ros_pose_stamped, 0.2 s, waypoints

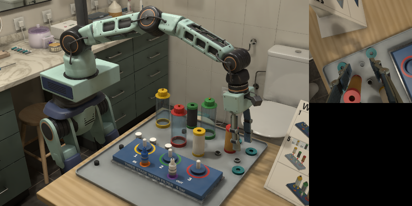R 759 48 99, 17 -1 -98, -13 -99 -1, 56. Base. Camera 1167 -946 794, -55 70 -47, 79 61 -2
pose: {position: {x: 0.7591, y: 0.0483, z: 0.0991}, orientation: {x: -0.994, y: 0.063, z: -0.088, w: 0.000}}
gripper: {position: 0.0563}
base: {forward: 0.0000, left: 0.0000, turn_left: 0.000}

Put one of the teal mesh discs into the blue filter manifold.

pose: {position: {x: 0.7643, y: 0.1269, z: 0.0621}, orientation: {x: -0.995, y: 0.005, z: -0.105, w: 0.001}}
